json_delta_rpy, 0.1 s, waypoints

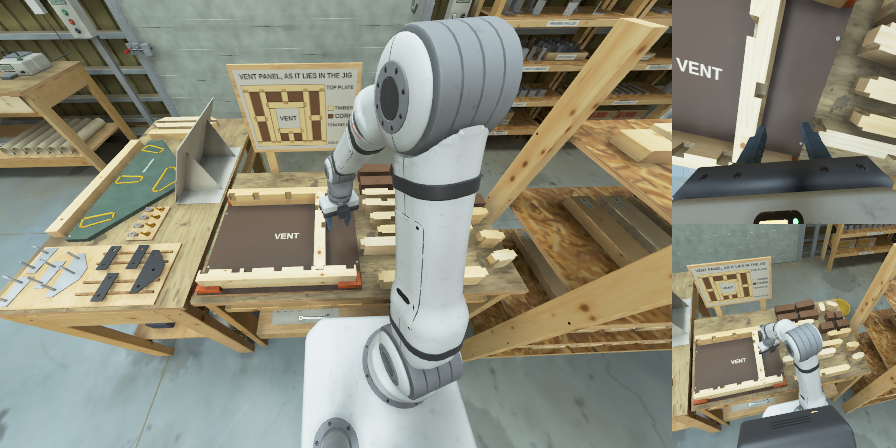R 455 123 134, -1 2 -100, 33 -95 -2, 50. Base. Head -2 52. Camera -1 147 718, 62 -2 -79, -4 -100 0

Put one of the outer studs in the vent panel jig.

{"arm": {"position": {"x": -53.3, "y": -88.1, "z": 0.0}, "rotation": {"roll": 0.8, "pitch": 0.6, "yaw": 23.4}}, "base": {"forward": -0.1, "left": 0.0, "turn_left": 0.0}, "head": {"pan": 0.0, "tilt": -0.1}}
